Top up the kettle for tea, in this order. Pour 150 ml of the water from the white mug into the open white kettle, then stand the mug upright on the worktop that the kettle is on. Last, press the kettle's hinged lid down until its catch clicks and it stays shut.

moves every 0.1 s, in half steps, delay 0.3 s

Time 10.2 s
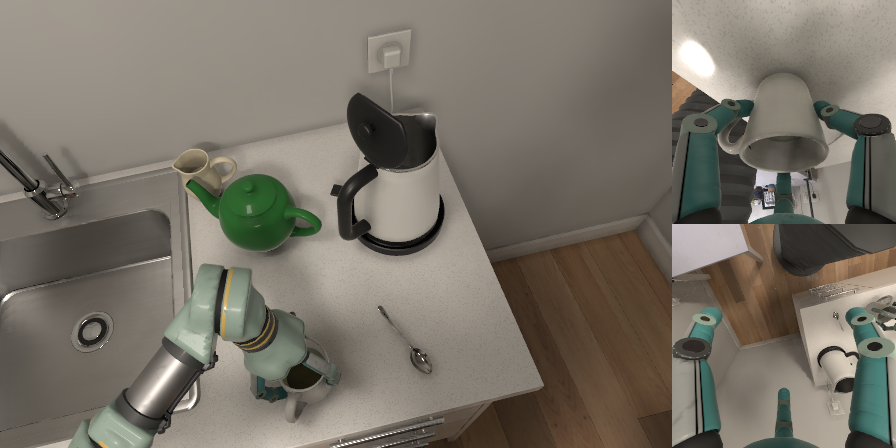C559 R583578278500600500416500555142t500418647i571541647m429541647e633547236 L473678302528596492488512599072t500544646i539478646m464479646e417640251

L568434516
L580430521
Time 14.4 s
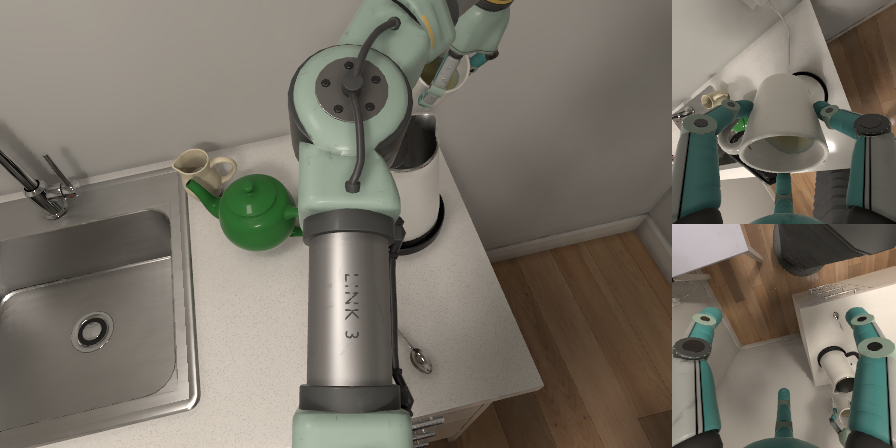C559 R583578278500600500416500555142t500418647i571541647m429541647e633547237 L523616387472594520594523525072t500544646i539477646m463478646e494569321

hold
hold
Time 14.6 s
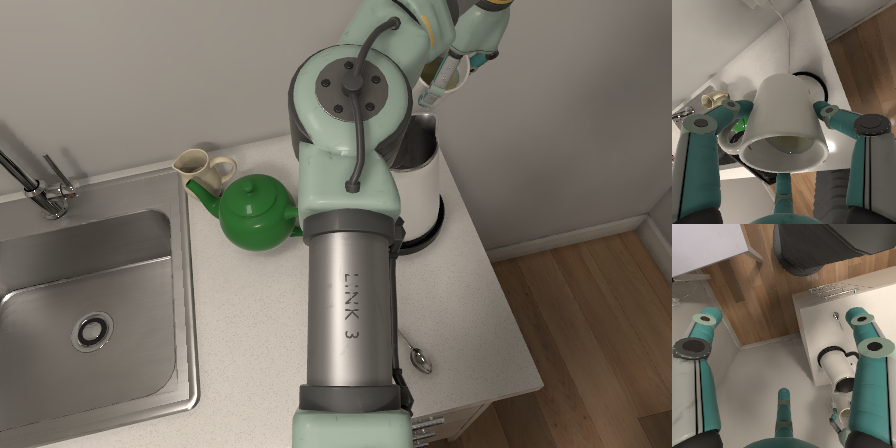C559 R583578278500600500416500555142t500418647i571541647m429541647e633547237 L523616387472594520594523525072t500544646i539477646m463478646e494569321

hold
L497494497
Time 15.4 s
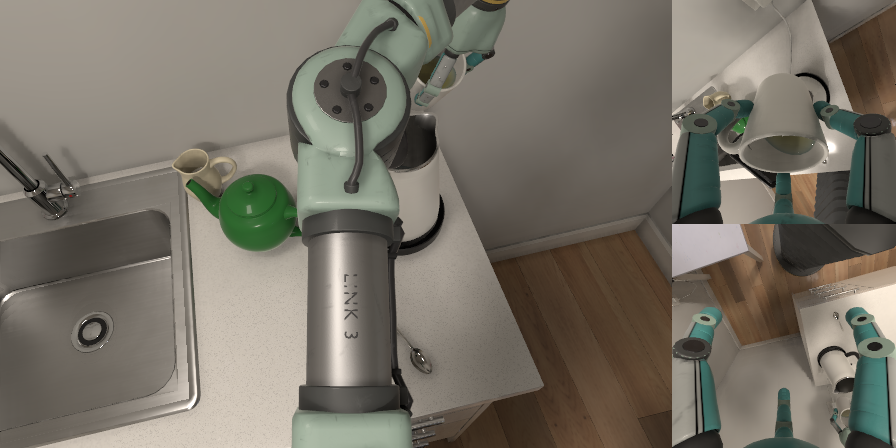C559 R583578278500600500416500555142t500418647i571541647m429541647e633547237 L521617388471593521594524525072t500544646i539478646m464478646e493570321

L466504519
L475502512505500503500
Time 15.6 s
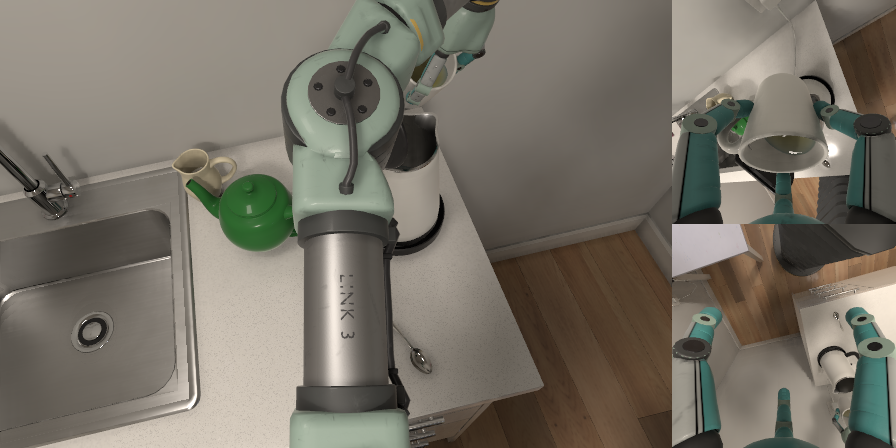C559 R583578278500600500416500555142t500418647i571541647m429541647e633547237 L517618391470593523594524526072t500544646i539478646m464478646e491571321

L483500507508500504500
L489510499518500509500
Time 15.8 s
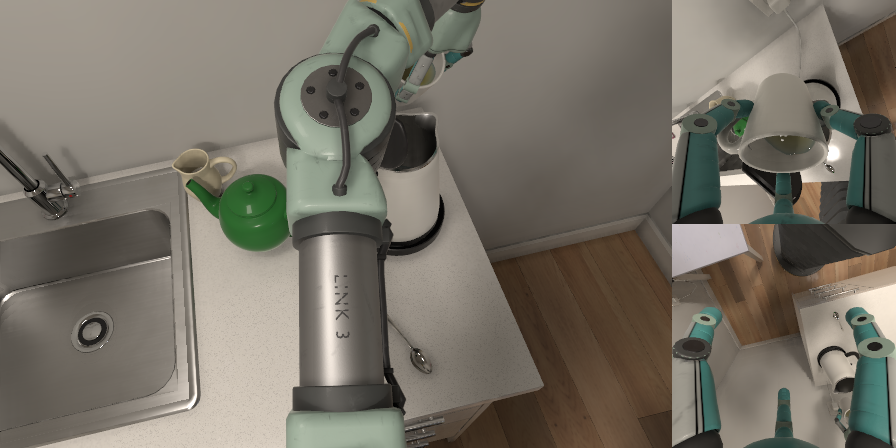C559 R583578278500600500416500555142t500418647i571541647m429541647e633547237 L514619393470592524594524526072t500544646i539478646m464478646e490572322

L494522494531500513500
L494530487541502516500i465518487m531516488e452516500
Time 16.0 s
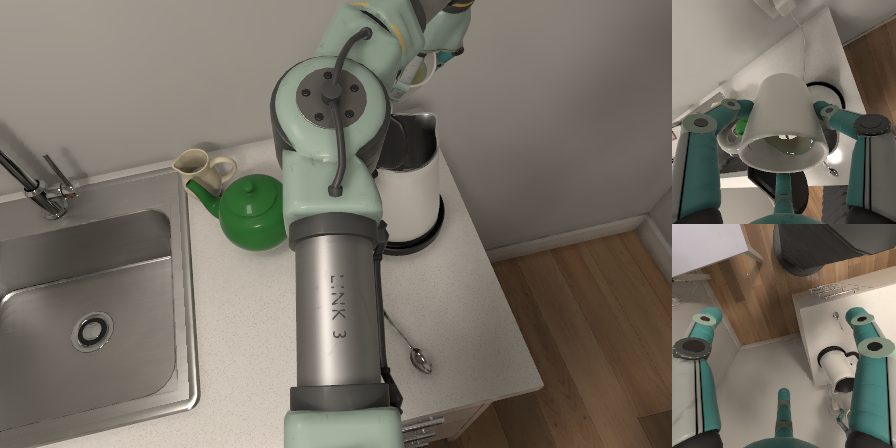C559 R583578278500600500416500555142t500418647i571541647m429541647e633547237 L512619394470592524594524526072t500544646i539478646m464478646e490572322

L496526487543502518500e463506497
L500520485544500520500e482496495
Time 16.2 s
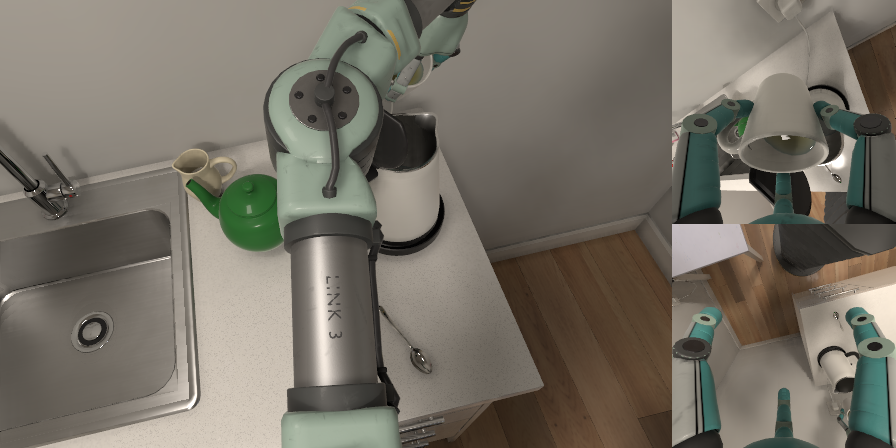C559 R584578278500600500416500555142t500418647i571541647m429541647e633547237 L511621395466589531593526528072t500544646i539478646m464478646e486574322

L502514487541500518500e499492498
L505508488534500514500e506494500
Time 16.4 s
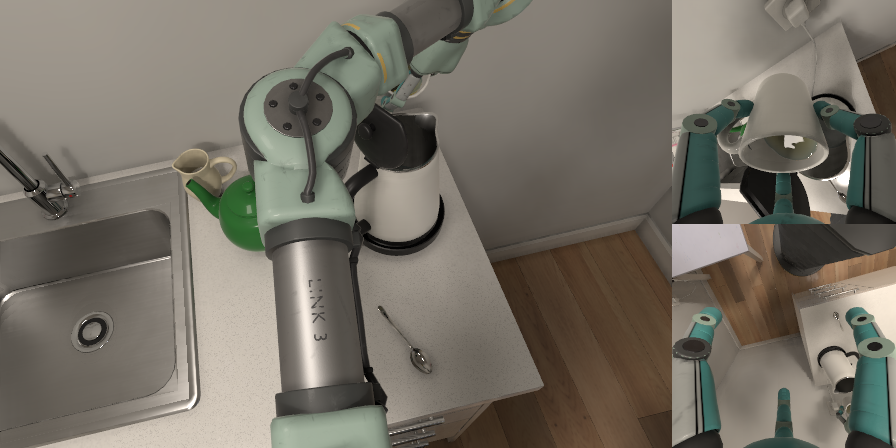C559 R583578278500600500416500555142t500418647i571541647m429541647e633547237 L511624395463584540592526530072t500544646i539477646m464478646e483575322

L505504490526500511500e509500501
L503500491519500509500e511504503
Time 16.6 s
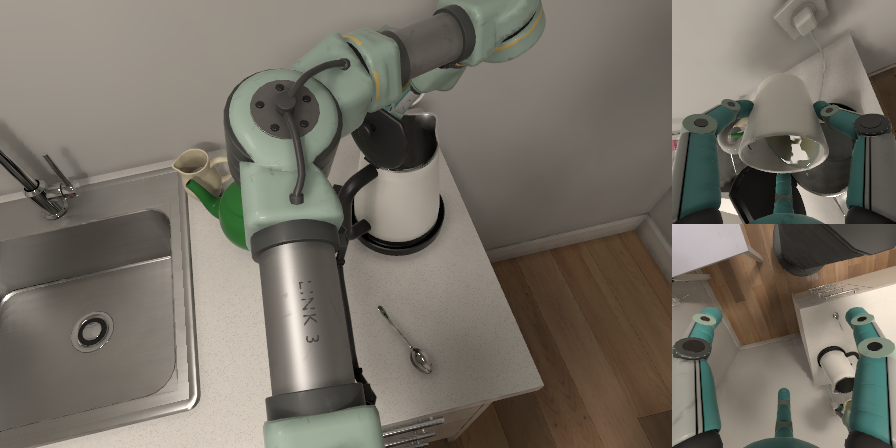C559 R583578278500600500416500554142t500418647i571541647m429541647e633547237 L510626394457573553590528535072t500544646i539477646m464478646e479574321

L501500491517500507500
L501498491515500508500
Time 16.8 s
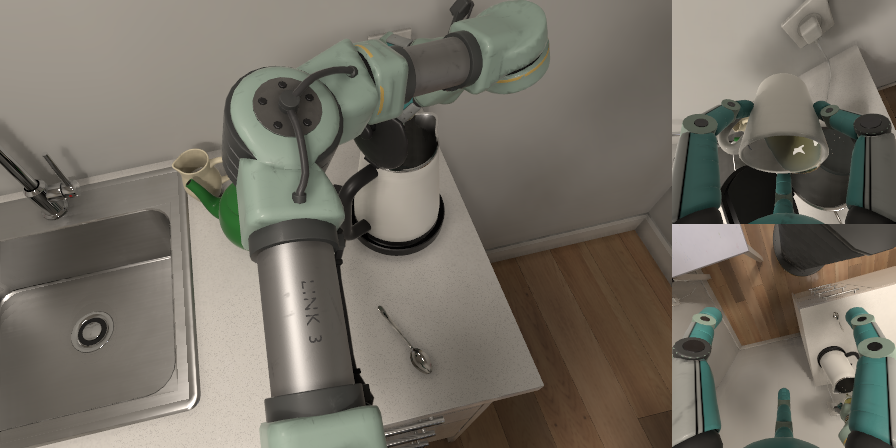C559 R584578278500600500416500555142t500418647i571541647m429541647e633547237 L511627394455567559589528537072t500544646i539477646m463478646e479573321

L502498493517500507500
L503498491517500507500
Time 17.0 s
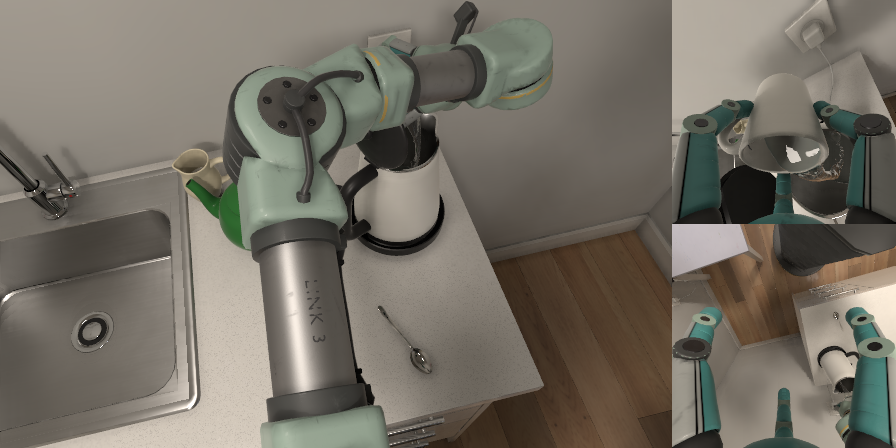C559 R584578278500600500416500555142t500418647i571541647m429541647e633547237 L511627394453563562588528538072t500544646i539477646m463478646e480573321

L503498491517500507500
L503498491515500508500e523490501
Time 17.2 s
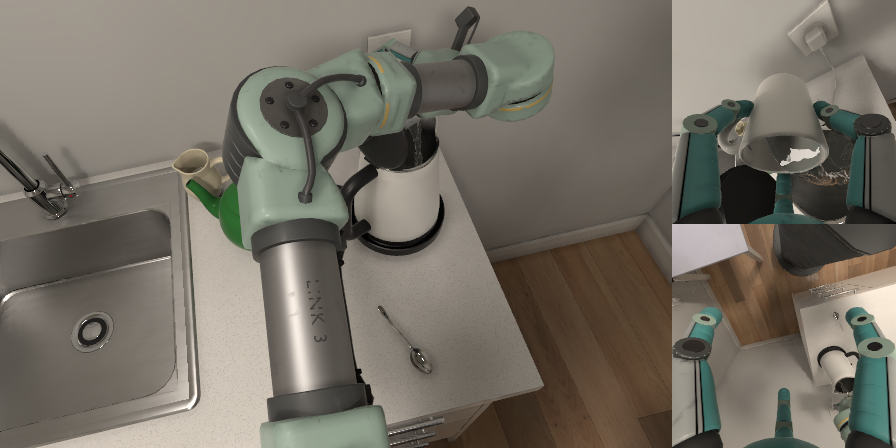C559 R583578278500600500416500554142t500418647i571541647m429541647e633547236 L511627394452559565588528539072t500544646i539477646m463478646e480573321

L503498491515500508500e530486501
L503498491517500507500e535478499
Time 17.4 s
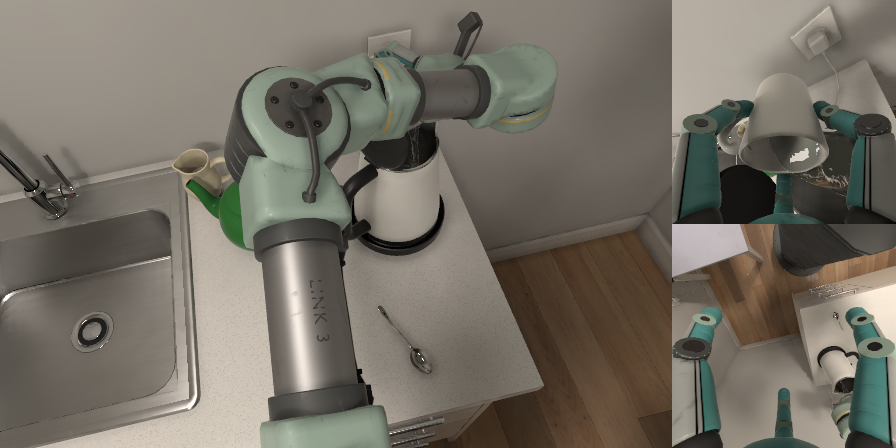C559 R583578278500600500416500554142t500418647i571541647m429541647e633547236 L511628393451556567587528541072t500544646i539477646m463478646e480573321

L503498491517500507500t501476494i464518486e535484499
L501494491517500507500e537482499
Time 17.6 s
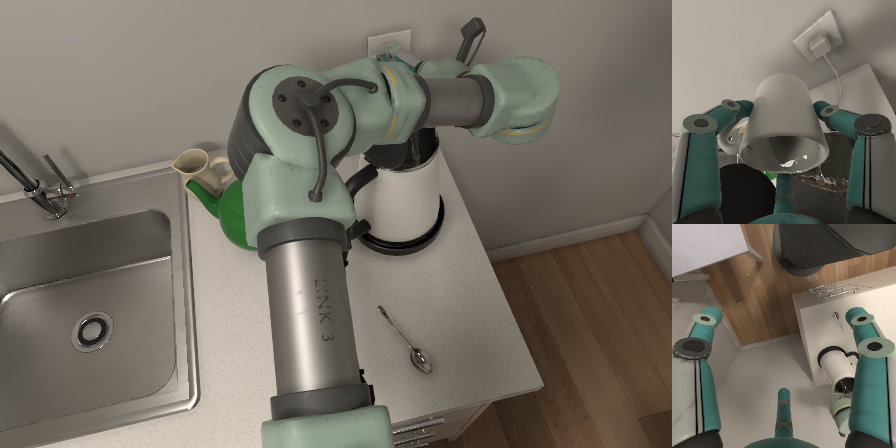C559 R583578278500600500416500555142t500418647i571541647m429541647e633547237 L511628393450551570586528542072t500544646i539477646m463478646e482572321

L501492491515500508500e537484499
Le529490499
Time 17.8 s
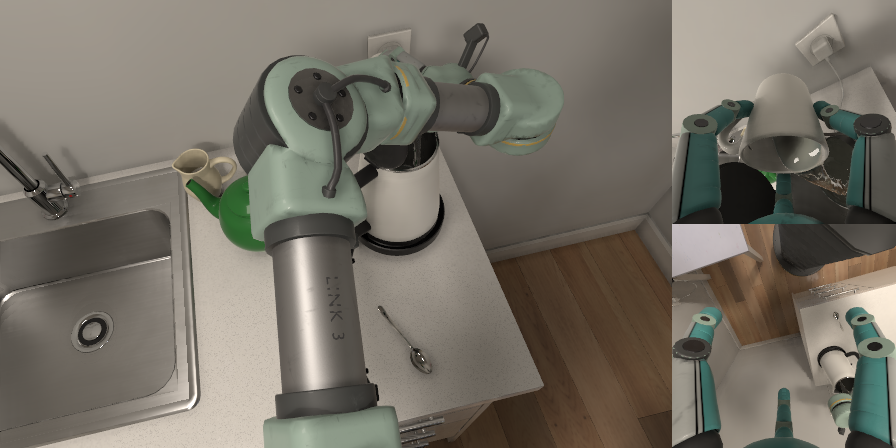C559 R583578278500600500416500555142t500418647i571541647m429541647e633547237 L511628393449546573586527543072t500544646i539477646m463479646e485570321

hold
L500494494503500501500
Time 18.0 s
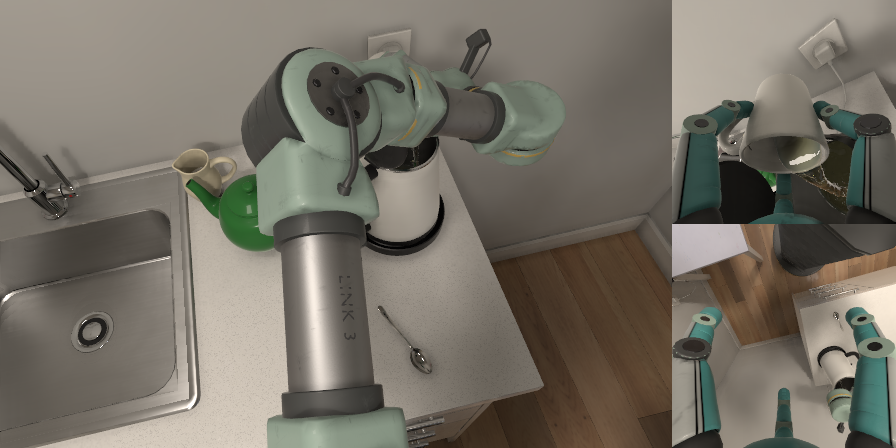C559 R583578278500600500416500555142t500418647i571541647m429541647e633547237 L511628392448541575585527545072t500544646i538477646m463479646e487568320

hold
hold
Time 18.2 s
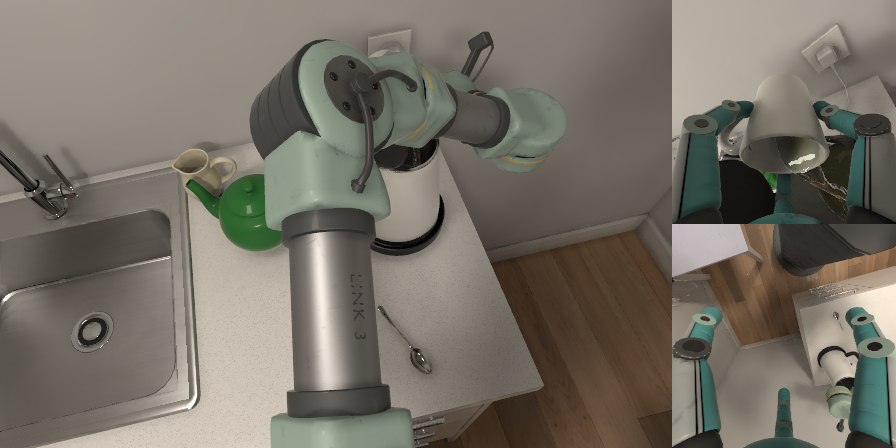C559 R583578278500600500416500555142t500418647i571541647m429541647e633547237 L511628392447539575585527545072t500544646i538477646m463479646e489567320

Lt501476494i465520486m532514488
hold
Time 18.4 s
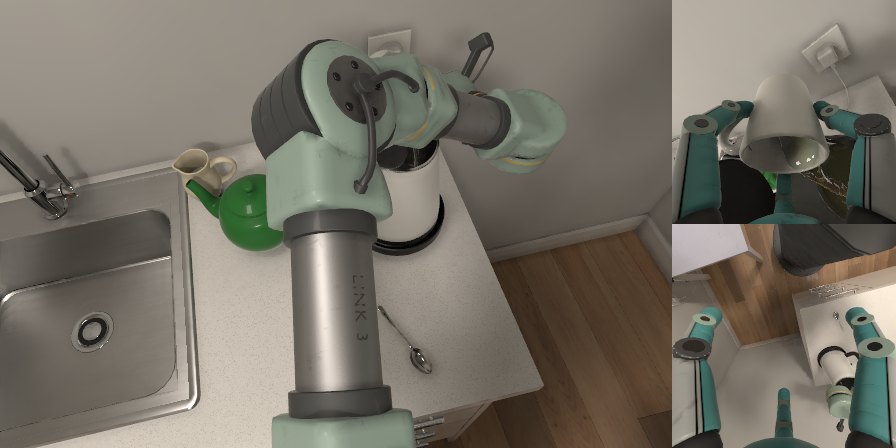C559 R583578278500600500416500554142t500418647i571541647m429541647e633547237 L511628392447539576585527545072t500544646i538477646m463479646e489567320

L501496496500500500500
L501496497492500496500
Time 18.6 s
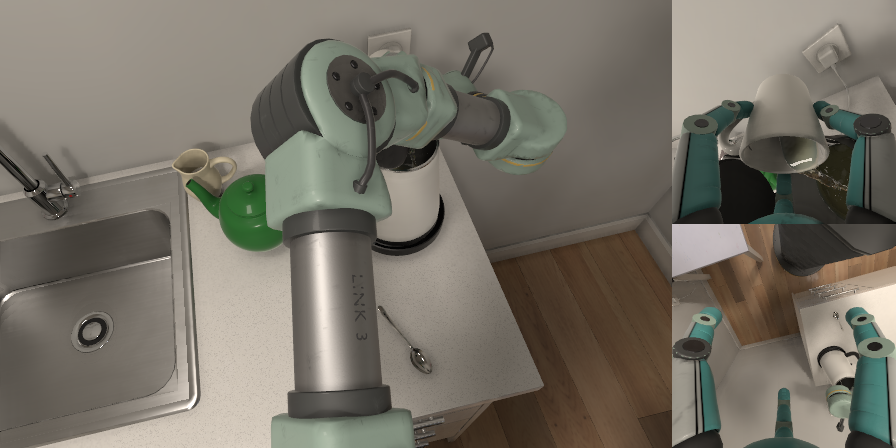C559 R583578278500600500416500554142t500418647i571541647m429541647e633547237 L511628392447539576585527545072t500544646i538477646m463479646e489567320

L498496501482500491500
L497492505470500486500e473512502
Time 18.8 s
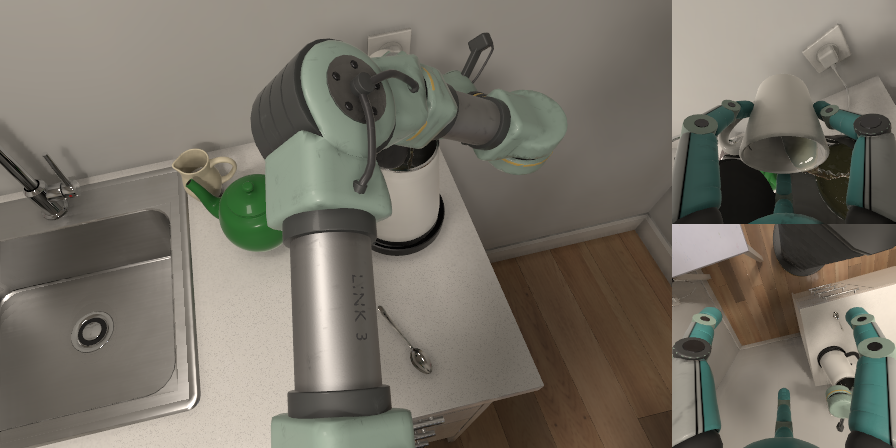C559 R583578278500600500416500554142t500418647i571541647m429541647e633547237 L511628392447539576585527545072t500544646i539477646m463479646e489567320

L495488506464500484500
L495484506459500482500
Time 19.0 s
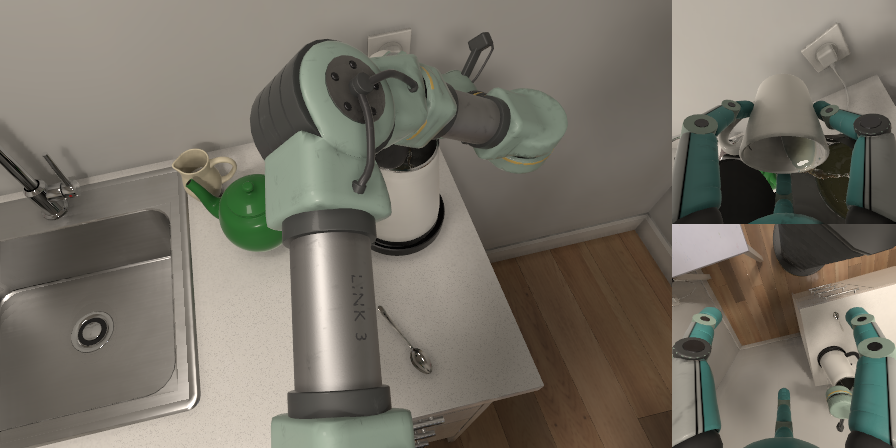C559 R584578278500600500416500555142t500418647i571541647m429541647e633547237 L511628392448543574585528544072t500544646i539477646m463479646e488567320

L495480506459500482500
L497478505458500480500
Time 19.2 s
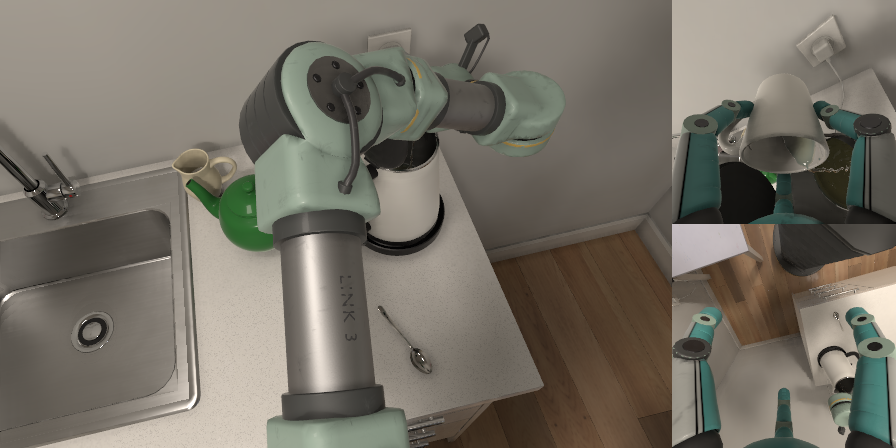C559 R584578278500600500416500555142t500418647i571541647m429541647e633547237 L511628393449550570586528542072t500544646i539477646m463479646e486567320

L499476503459500482500
L501472502458500480500
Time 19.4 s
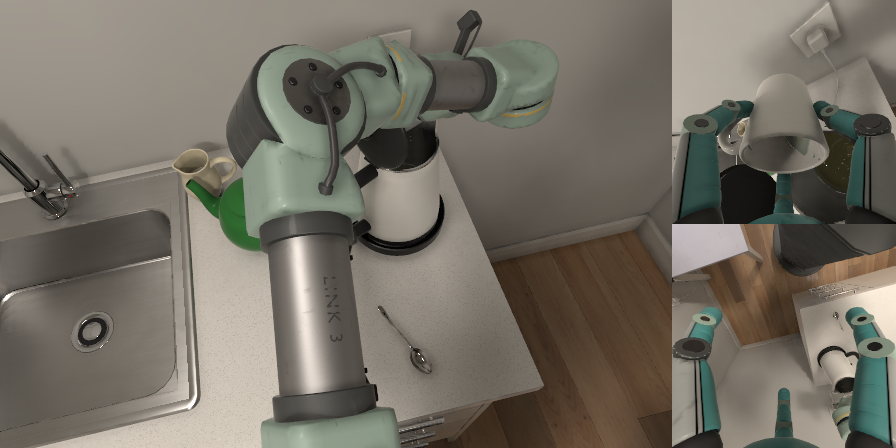C559 R583578278500600500416500555142t500418647i571541647m429541647e633547237 L511627394453564561588528538072t500544646i539477646m463479646e482567319

L503466503459500482500
L505460503459500482500
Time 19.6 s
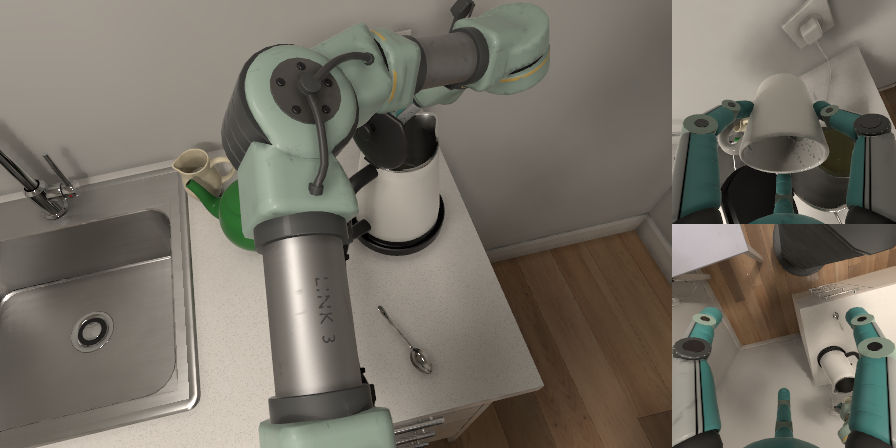C559 R583578278500600500416500555142t500418647i571541647m429541647e633547237 L510626394457574552590528534072t500544646i539477646m463478646e482567319

L507458502461500483500
L506466498473500488500i466519487
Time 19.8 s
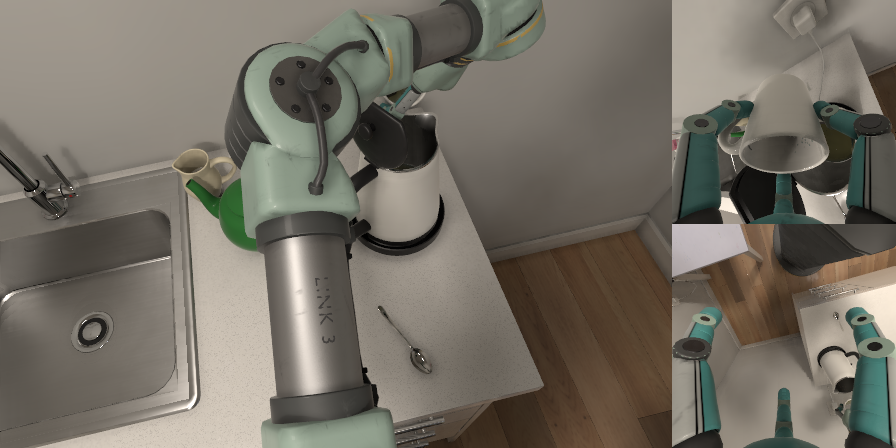C559 R583578278500600500416500555142t500418647i571541647m429541647e633547237 L511624395462582542591526531072t500544646i539477646m463478646e483566319

hold
hold
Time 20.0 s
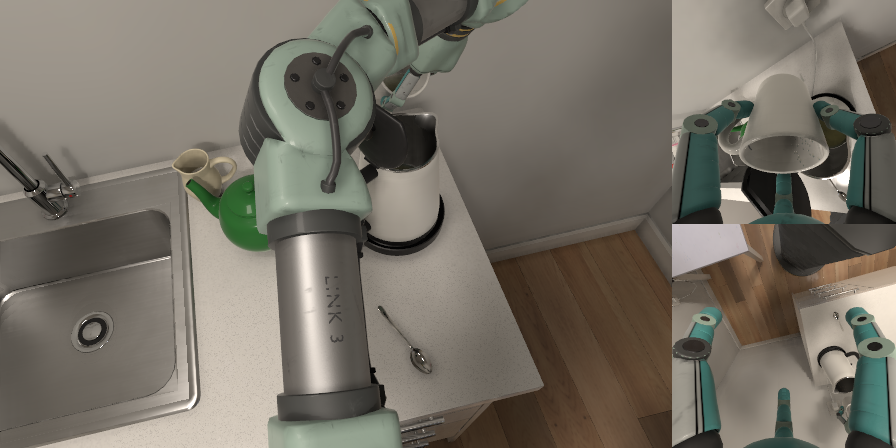C559 R583578278500600500416500555142t500418647i571541647m429541647e633547237 L511622395465587534592526529072t500544646i539477646m463478646e485566319

hold
hold
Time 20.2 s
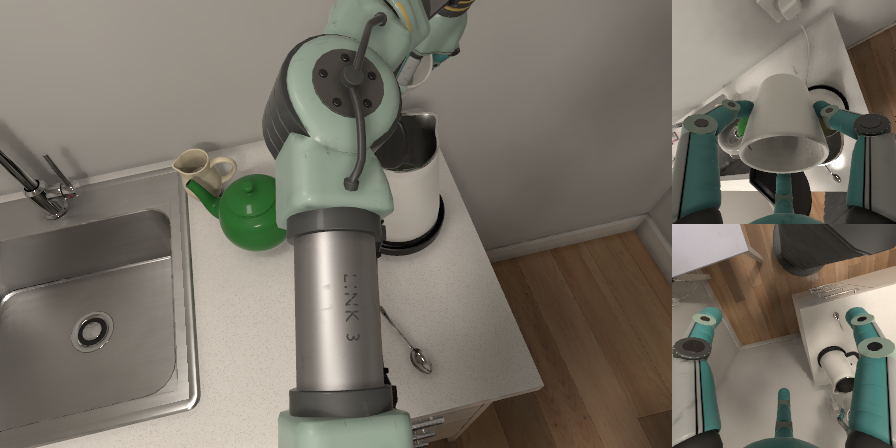C559 R584578278500600500416500555142t500418647i571541647m429541647e633547237 L512619395469592526593524526072t500544646i539477646m463478646e491566320

hold
L502494493500500500500
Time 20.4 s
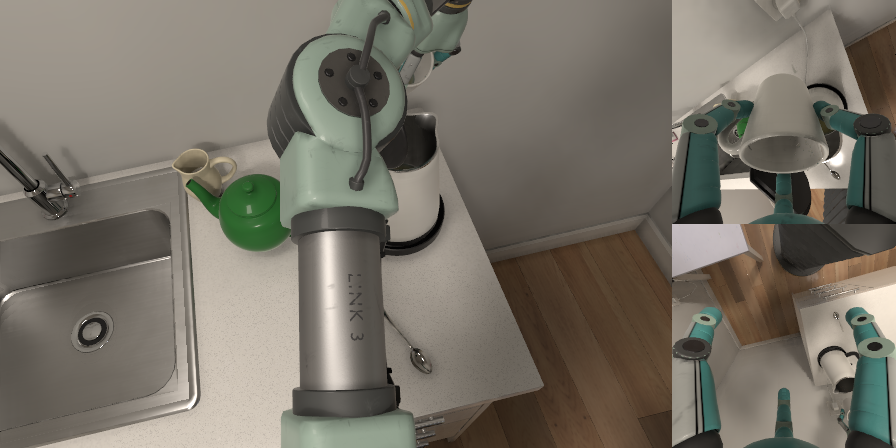C559 R583578278500600500416500555142t500418647i571541647m429541647e633547237 L512619395469592526593524526072t500544646i539477646m463478646e491566320

hold
L501494491
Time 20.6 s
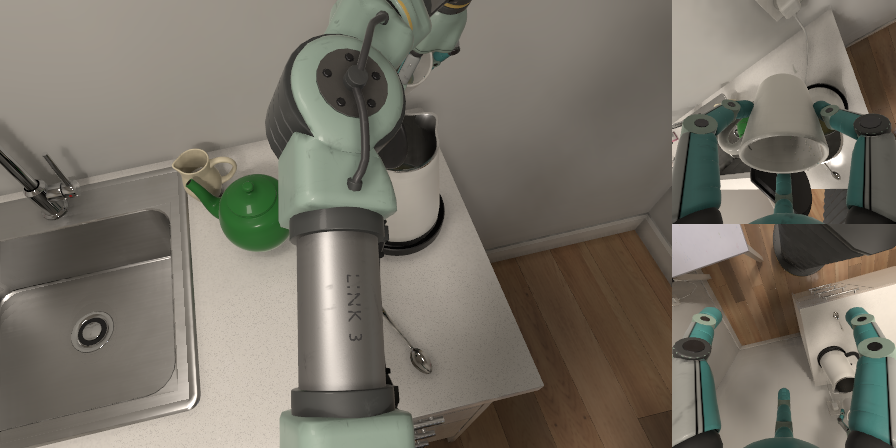C559 R583578278500600500416500554142t500418647i571541647m429541647e633547237 L511619395469592526593524526072t500544646i539477646m463478646e491566320

hold
hold
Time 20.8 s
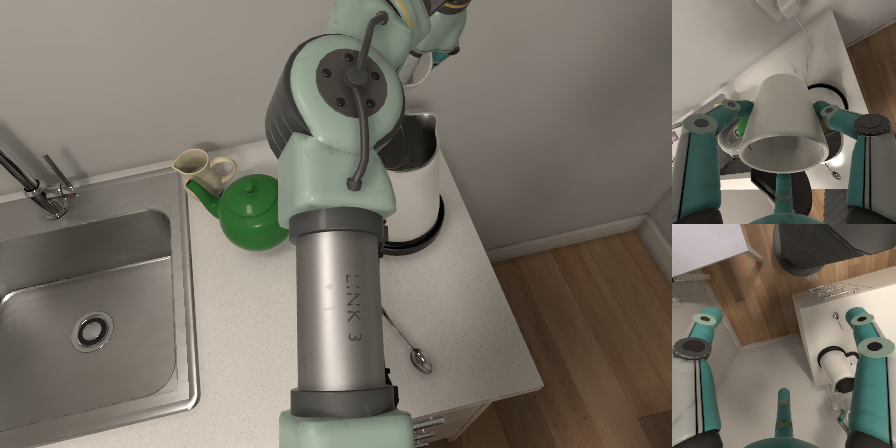C559 R583578278500600500416500554142t500418647i571541647m429541647e633547237 L512619395469592526593524526072t500544646i539477646m463478646e491566320

hold
hold
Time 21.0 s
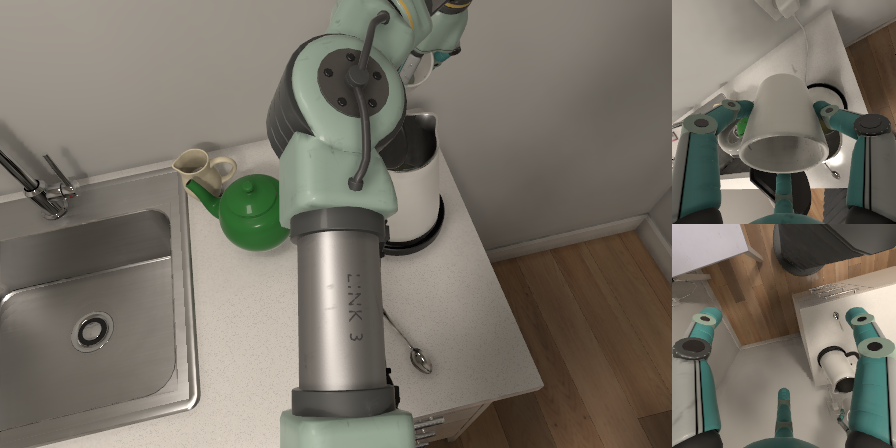C559 R584578278500600500416500555142t500418647i571541647m429541647e633547237 L512619395469592525593524526072t500544646i539477646m463478646e491566320

L505492490
L514490485500500500500
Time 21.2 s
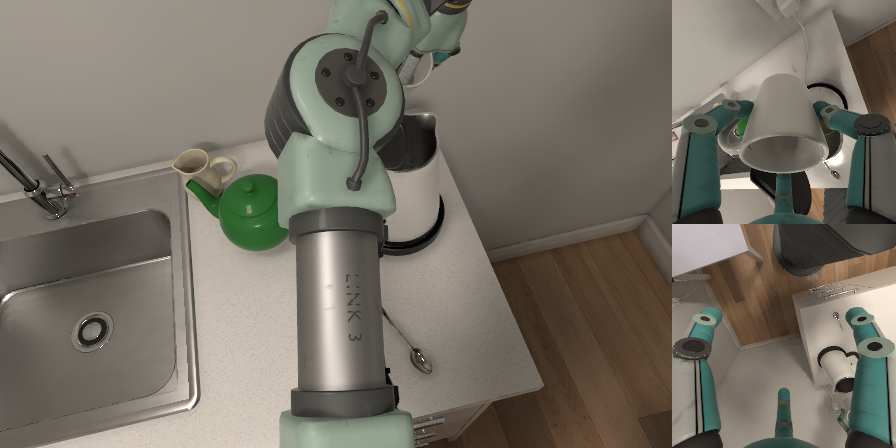C559 R583578278500600500416500555142t500418647i571541647m429541647e633547237 L512619395469592525593524526072t500544646i539477646m463478646e491566320

L527486473498500501500t501477494m531513489
L541484458497500499500
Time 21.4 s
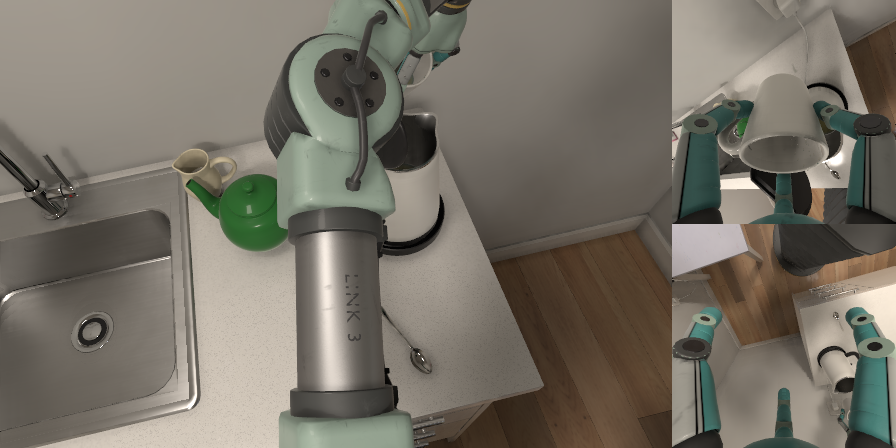C559 R583578278500600500416500555142t500418647i571541647m429541647e633547237 L512619395469592525593524526072t500544646i539477646m463478646e491566320

L560484439495502497500
L574486422493502498500
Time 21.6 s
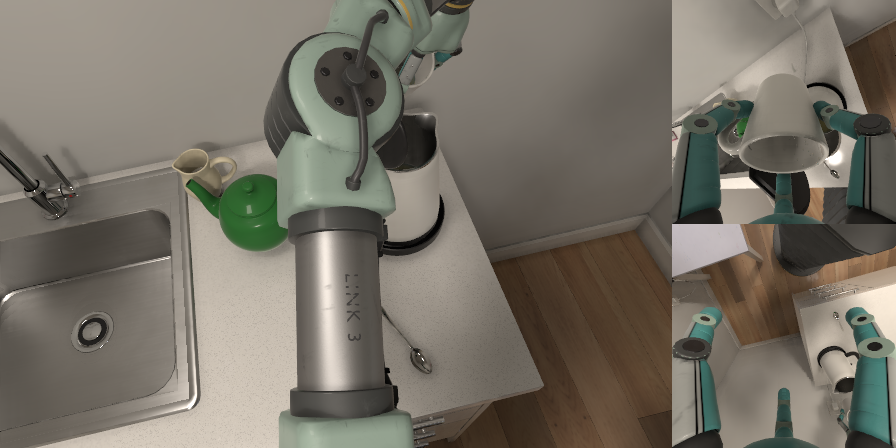C559 R583578278500600500416500554142t500418647i571541647m429541647e633547237 L513619393469592525593524526072t500544646i539477646m463478646e491565319

L584494406491502499500
L584502394491502499500
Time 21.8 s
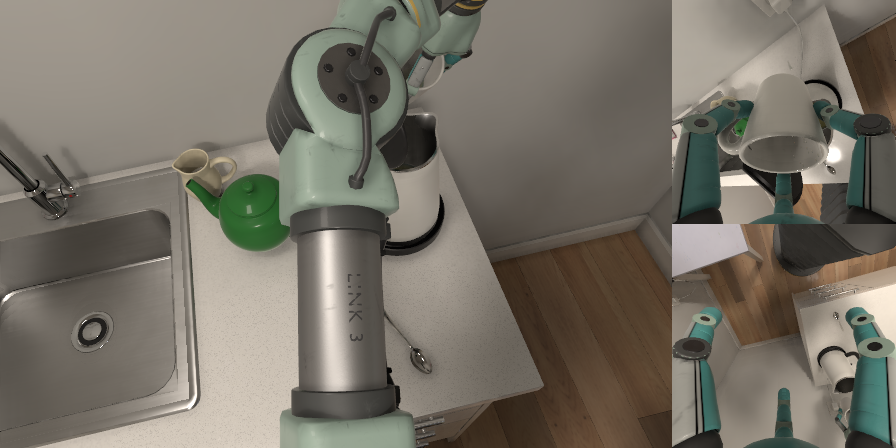C559 R583578278500600500416500555142t500418647i571541647m429541647e633547236 L518618389470592524594524526072t500544646i539477646m463478646e491563319

L578512383491504499500
L566522378489506499500
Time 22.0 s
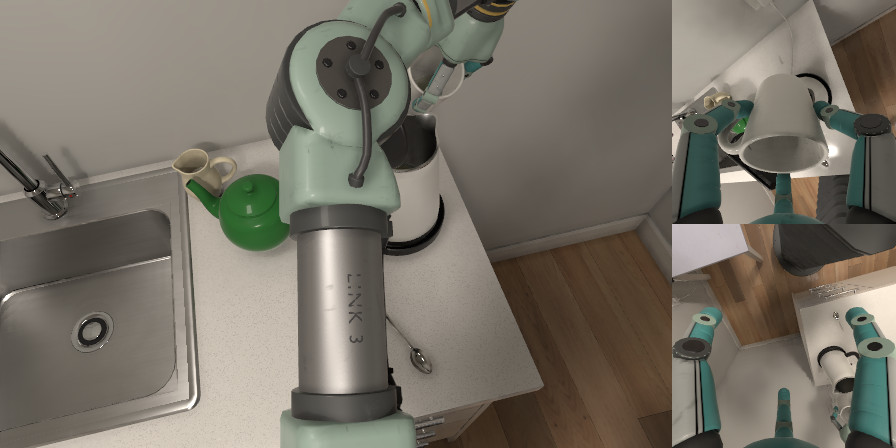C559 R583578278500600500416500555142t500418647i571541647m429541647e633547236 L525618382471593522594524524072t500544646i539477646m463478646e492561318

L546534374487508498500
L529544373484508497500
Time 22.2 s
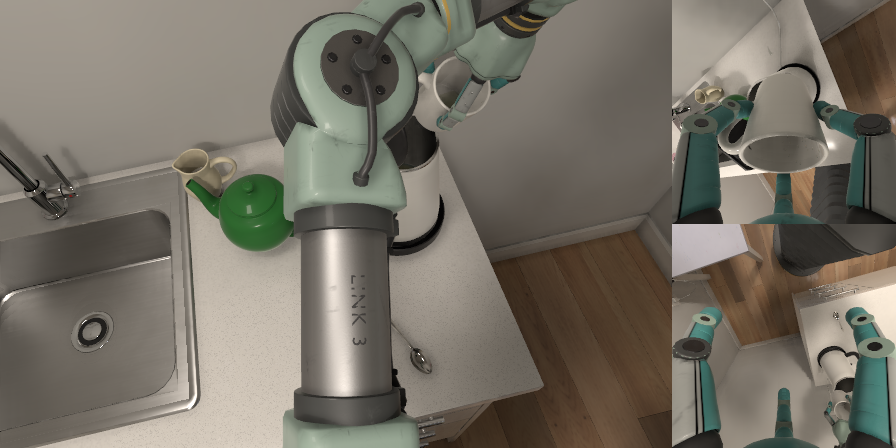C559 R584578278500600500416500555142t500418647i571541647m429541647e633547237 L532619373471594520594524523072t500544646i539477646m463478646e493559317

L503554375480508496500
L483560380477508495500
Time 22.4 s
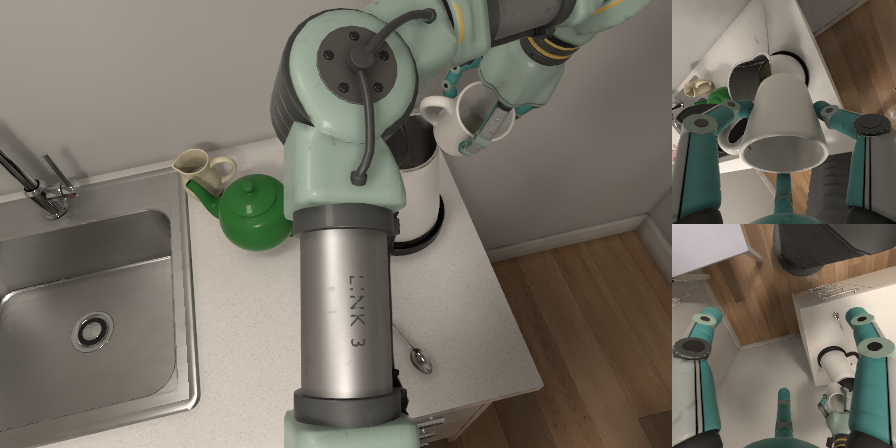C559 R584578278500600500416500554142t500418647i571541647m429541647e633547237 L537621362472594518595525520072t500544646i539477646m463478646e492559317

L457564390475508493500
L438566398472508492500
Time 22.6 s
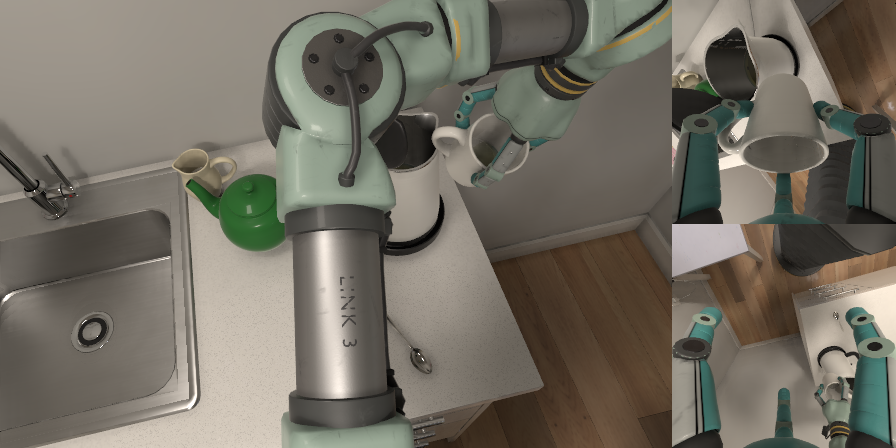C559 R583578278500600500416500555142t500418647i571541647m429541647e633547237 L539626352473595514596524516072t500544646i539477646m463478646e489561318

L421568408470508493500
L409568418470508491500
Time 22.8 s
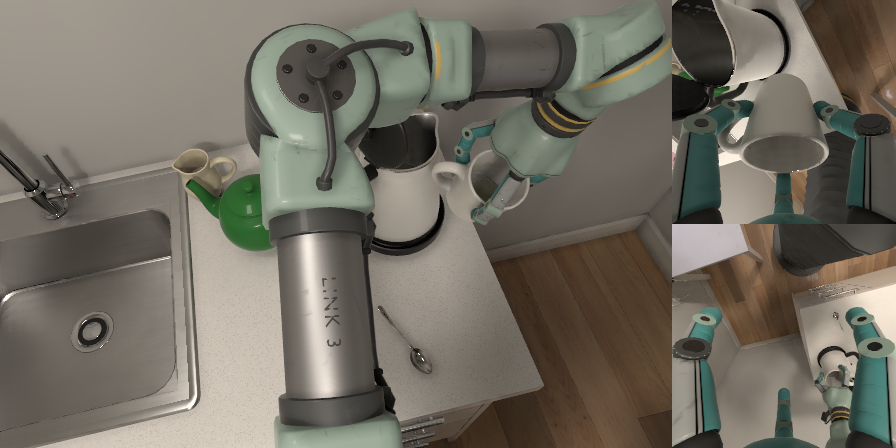C559 R583578278500600500416500555142t500418647i571541647m429541647e633547237 L537631344475596509596524513072t500544646i539477646m463478646e486562318

L400568429472508490500
L392566438472508490500
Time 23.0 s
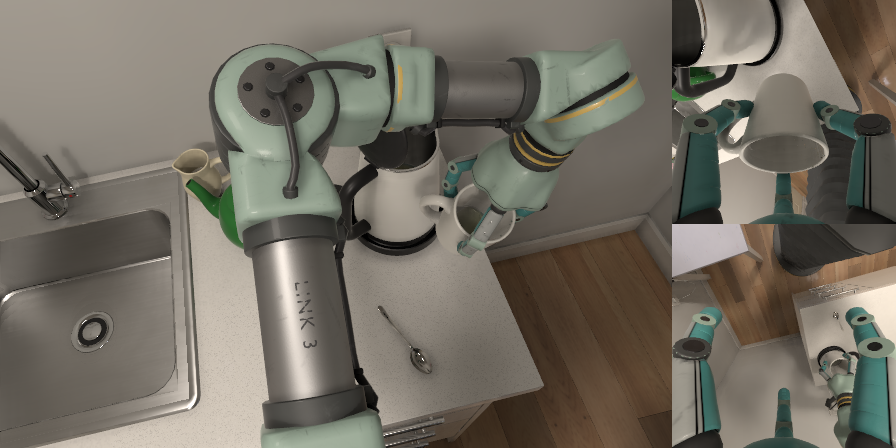C559 R583578278500600500416500555142t500418647i571541647m429541647e633547237 L530638334478598500597522508072t500544646i539477646m464478646e475569318

L388566443474508491500
L384566451476508491500t501477494i466518487m531514489
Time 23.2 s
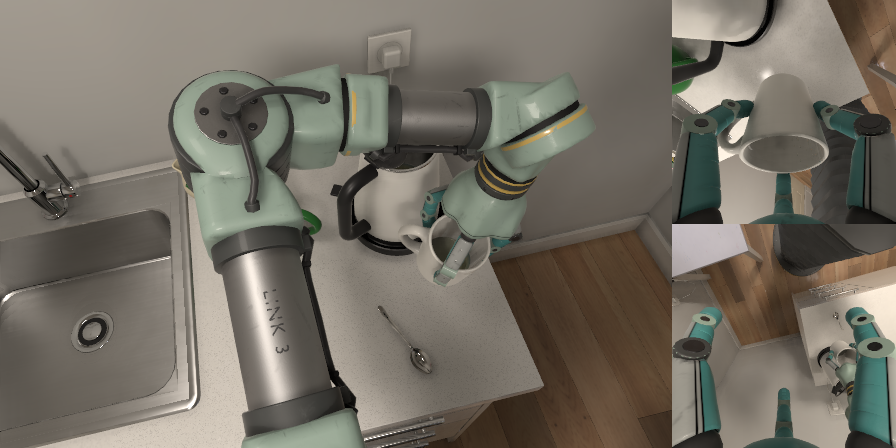C559 R583578278500600500416500555142t500418647i571541647m429541647e633547237 L522645327481598492598519503072t500544646i539477646m464478646e465574317

L384566457479508492500
L384566463484506495500
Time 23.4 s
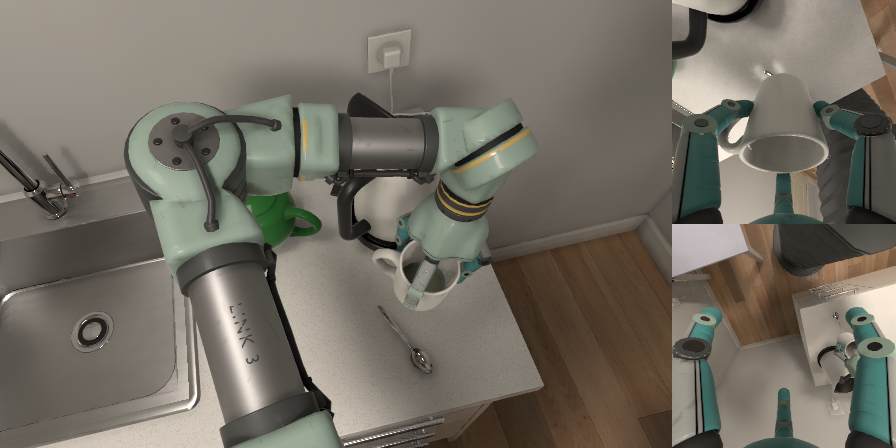C559 R583578278500600500416500555142t500418647i571541647m429541647e633547237 L514649324483598487598517500072t500544646i539477646m464478646e460577316

L391564467489504497500
L399564471
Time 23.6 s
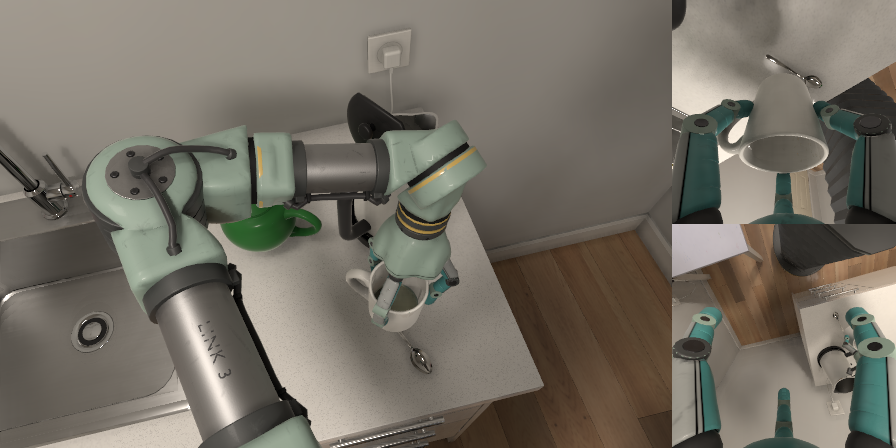C559 R583578278500600500416500554142t500418647i571541647m429541647e633547237 L502657318486597479599514496072t500544646i539477646m464478646e445584309

L413560477
L428554483500500500500
